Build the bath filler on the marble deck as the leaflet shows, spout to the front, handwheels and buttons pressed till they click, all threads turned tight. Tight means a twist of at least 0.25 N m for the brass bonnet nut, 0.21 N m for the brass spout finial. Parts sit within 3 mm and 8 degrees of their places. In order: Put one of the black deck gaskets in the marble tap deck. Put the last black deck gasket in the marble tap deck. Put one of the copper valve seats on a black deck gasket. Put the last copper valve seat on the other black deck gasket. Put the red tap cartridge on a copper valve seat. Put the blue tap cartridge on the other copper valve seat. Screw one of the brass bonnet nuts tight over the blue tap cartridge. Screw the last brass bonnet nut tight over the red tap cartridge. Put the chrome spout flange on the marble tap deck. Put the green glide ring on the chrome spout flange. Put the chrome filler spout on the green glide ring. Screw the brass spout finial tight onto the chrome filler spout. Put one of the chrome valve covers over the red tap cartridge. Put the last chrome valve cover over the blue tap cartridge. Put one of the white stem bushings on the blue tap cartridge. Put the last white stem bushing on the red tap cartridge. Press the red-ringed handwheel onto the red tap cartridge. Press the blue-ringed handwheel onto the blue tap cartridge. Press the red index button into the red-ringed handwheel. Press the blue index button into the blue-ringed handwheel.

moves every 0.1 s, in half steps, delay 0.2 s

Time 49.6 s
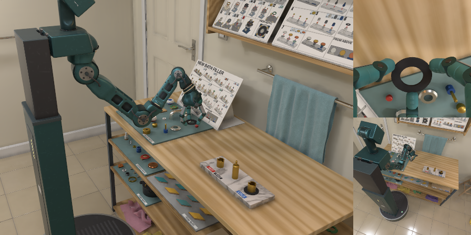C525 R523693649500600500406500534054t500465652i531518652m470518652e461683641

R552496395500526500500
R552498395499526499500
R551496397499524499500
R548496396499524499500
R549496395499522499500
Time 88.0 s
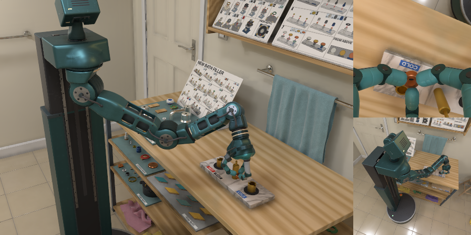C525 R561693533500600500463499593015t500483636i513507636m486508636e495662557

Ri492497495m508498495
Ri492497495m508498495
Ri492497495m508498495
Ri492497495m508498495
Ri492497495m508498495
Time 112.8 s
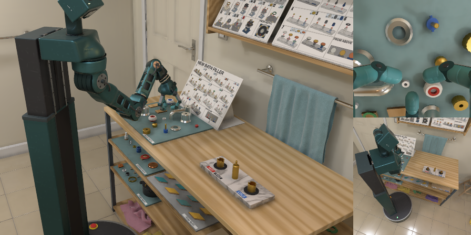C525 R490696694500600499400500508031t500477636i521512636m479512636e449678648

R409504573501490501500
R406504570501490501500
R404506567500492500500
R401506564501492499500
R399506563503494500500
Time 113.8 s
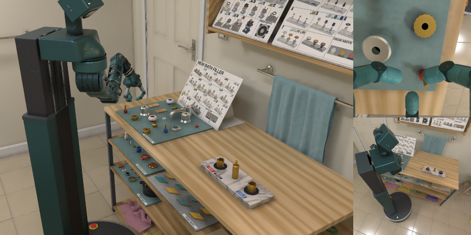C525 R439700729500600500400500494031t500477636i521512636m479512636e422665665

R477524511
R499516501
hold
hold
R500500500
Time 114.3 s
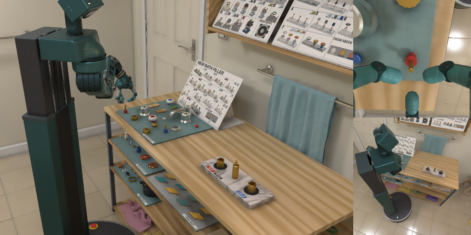C525 R430704733500600500400500494031t500477636i521512636m479512636e415661668

R500502500
R500512500
R501524499
R501542499499500499500
R503554500
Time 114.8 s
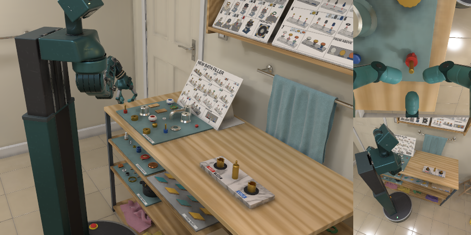C525 R430706733500600500400500494031t500477636i521512636m479512636e415661667

R500550500
R500536500
R500522500
R500516500
hold
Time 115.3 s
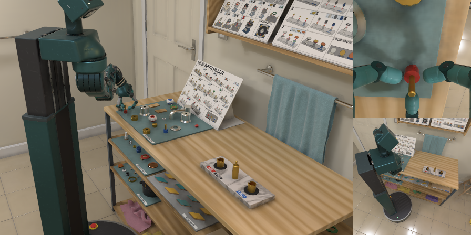C525 R430717733500600500400500494031t500477636i521512636m479512636e415663666

R500502500
hold
Rt500506500i495497500m505497500
Rt500511500i490495500m510494500
Rt500511500i490494500m510494500
Rt500500499i498499498m502499498
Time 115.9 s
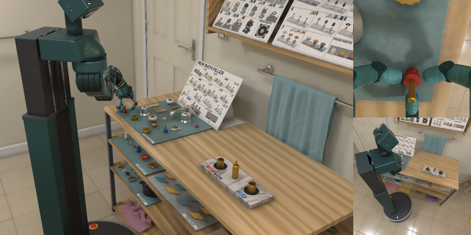C525 R430718733500600500400500494029t500478636i520512636m480512636e415663666

Rt500500498i497498496m503498496
hold
Rt500504498i495497497m505497497
Rt500505498i494497497m506497497
Ri493496497m506496497
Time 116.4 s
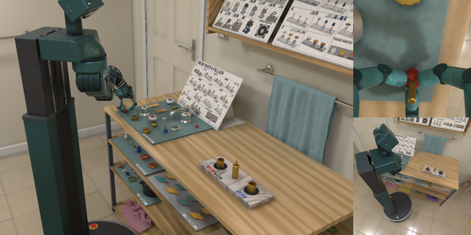C525 R430718733500600500400500494017t500484635i515508635m486508635e415663666

Rt500506497m507496496
Ri492495495m508495495
R500494500t500507496i491495494
R500480500m509495494
R500456500t500508495i490494493m510494493
R500430500
R500418497500494500500t500509494i488493492m511494492
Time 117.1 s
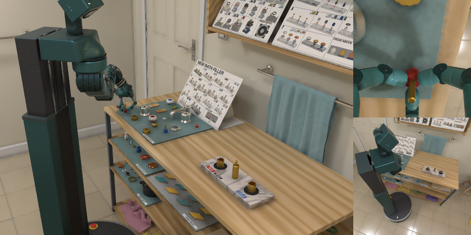C525 R430716733500600500400500494016t500484636i515508636m486508636e415663666

R503420492500482500500m512493491
R505436485499472501500t500510494i487493491
R506456480499466501500t500510493i487492490m513492490
R505472479500464500500
R506482478500464500500t500511492i485492489m514492489
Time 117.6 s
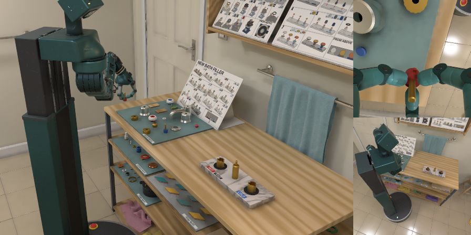C525 R431697731500600500402500480016t500484637i514508636m486508636e416663666

R506484478500464500500
R506488480500462500500t500512492i485491488m515491489
R505492479500462500500
R505494479500462500500
R505494479500464500500
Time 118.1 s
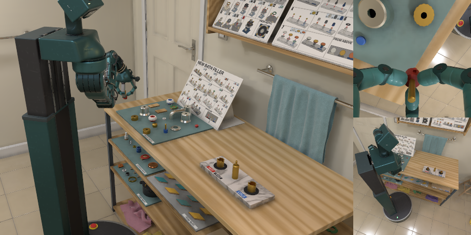C525 R432693726500600500414500449016t500484637i514508636m486508636e418670662

R506494480497464500500
R505492479499464501500
R505494479499462501500
R505494479500466500500
R505494482500470500500
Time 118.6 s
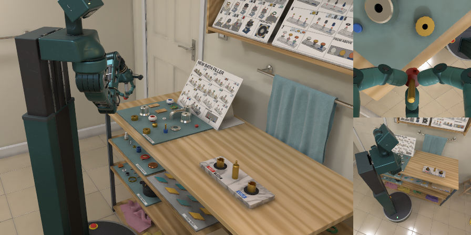C525 R433691720500600500435500424016t500484637i514508636m486508637e420676657

R502496487500478500500
R503498494
R501500499
R500500500499500501500
hold
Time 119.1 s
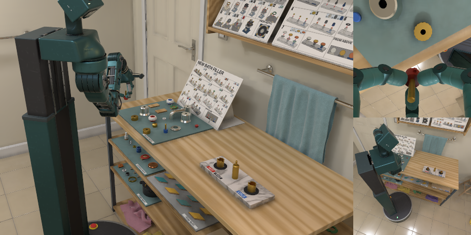C525 R434690717501600500452500412016t500484637i514508636m486508637e423679655

hold
B500500498
B500500490
B500500478
B500500465
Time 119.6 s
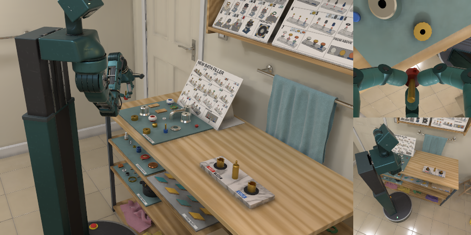C525 R435690717500600499451499413016t500484637i514508636m486508637e423678655

R504498499 B500500454
B500500445
B500500436
B500500429
B500500423
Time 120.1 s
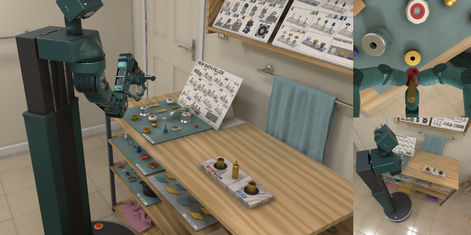C525 R453690710500600499439499421016t500484637i514508636m486508637e430678651

B500500420
R501500499 B500500418
R501500499501500499500 B500500418
B500500419
B500500423
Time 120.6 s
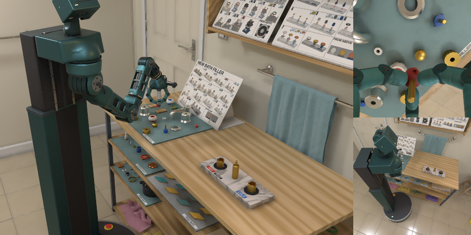C525 R483690691500600499419499441016t500484637i514508636m486508637e444678641

R497500500 B500500427
B500500435
B500500443
B500500453
Rt500512490 B500500463
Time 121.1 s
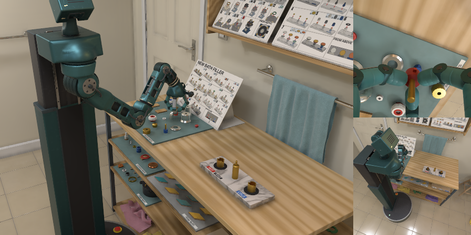C525 R504690666500600500407500464016t500484637i514508636m486508637e454679627

R499500501 B500500475
B500500487
R498500504 B503500496
B512500500
B524500501
